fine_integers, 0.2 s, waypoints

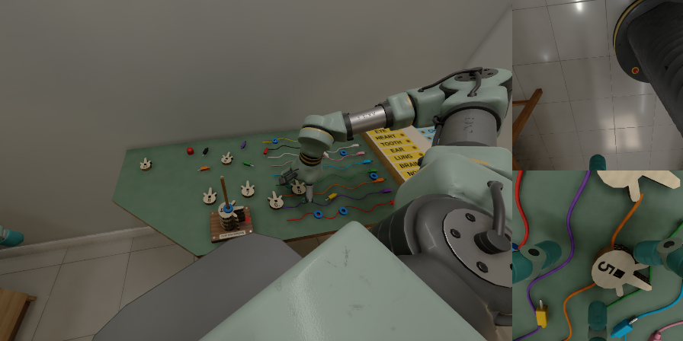R 321 -381 35, 0 0 -100, 88 -48 0, 65, tips 0 -41 143, 35 21 143, -35 20 142. L 348 240 340, 0 0 -100, 0 -100 0, 142, tips 0 82 147, 71 -41 147, -71 -41 147. Base. Head -34 50. Camera 87 -44 598, 53 -36 -77, -56 -83 0
32102,-38114,3540,-26986,-16007,39,6541,0,-4078,14283,3520,2052,14263,-3518,2026,14242,34771,23989,33970,-31415,-13,-9,14210,0,8200,14657,7109,-4104,14653,-7109,-4104,14653,0,0,0,-5986,8768

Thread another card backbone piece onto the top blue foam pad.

32144,-38072,1561,-26981,-16008,14,6528,0,-4051,14346,3513,2048,14270,-3509,2022,14249,34785,23960,33971,-31415,-15,-5,14210,0,8202,14656,7109,-4105,14653,-7109,-4104,14653,11,12,0,-5986,8768
